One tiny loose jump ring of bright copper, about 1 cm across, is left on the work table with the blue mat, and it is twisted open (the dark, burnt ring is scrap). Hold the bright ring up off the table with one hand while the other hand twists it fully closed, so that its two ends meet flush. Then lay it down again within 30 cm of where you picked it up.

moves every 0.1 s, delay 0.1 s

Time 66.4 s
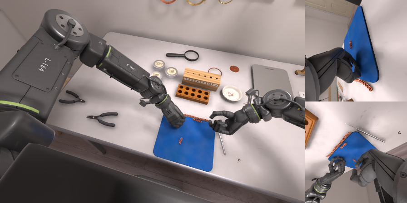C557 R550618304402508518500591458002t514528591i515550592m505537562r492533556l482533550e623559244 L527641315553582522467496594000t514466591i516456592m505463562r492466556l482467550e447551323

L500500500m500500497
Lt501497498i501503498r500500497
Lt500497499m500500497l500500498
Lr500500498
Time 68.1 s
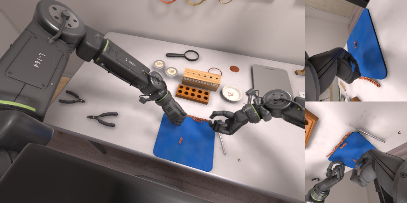C557 R550618304402508516501591459002t514528591i515550592m505537562r492533556l482533550e622559245 L527636315555580523469494595000t514466591i516457592m505463557r492465551l482466546e445546323

R500499504508492500500 L495489494515515490500
R497499504508492500500 L495490494515515490500
R495499504508492500500 L495490494515516491500
R494500504508492500500 L495491494515516491500
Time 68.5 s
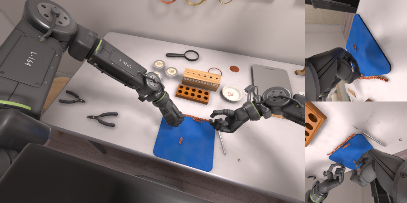C557 R550618305401507507504595468002t514528591i515550592m505537562r492533556l482533550e621560247 L526632313568569525485479597000t514466591i516457592m505463557r492465551l482466546e440545323

R492500504508492500500 L495491494515515491500
R490500504508492500500 L495491495515515490500
R489500504508493500500 L495491495515515490500
R487501504508493500500 L496492495515515490500
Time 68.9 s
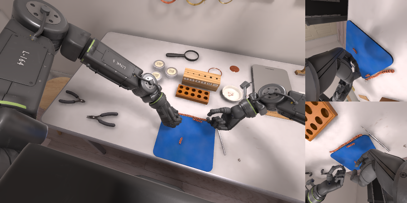C557 R548618307400506498507597478002t514528591i515550592m505537562r492533556l482533550e620561250 L525628311580556523500463593000t514466591i516457592m505463557r492465551l482466546e436544322

R486501503508492500500 L496492495515515491500
R485501503508492500500 L496493495515515491500
R484501503508492500500 L496493496515515491500
R483501503508493500500 L497494496515515491500
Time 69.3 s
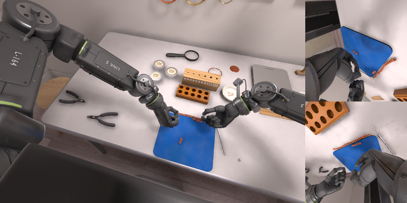C557 R543619308401507489508599488002t514528591i515550592m505537562r492533556l482533550e618562253 L524625309589543516511446583000t514466591i516457592m505463557r492465551l482466546e432545321

R483501502507493500500 L497494497515515490500
R483501502508492500500 L497494497515515490500
R482501501508492500500 L497494498515515490500
R482501501508492500500 L498495498515515491500
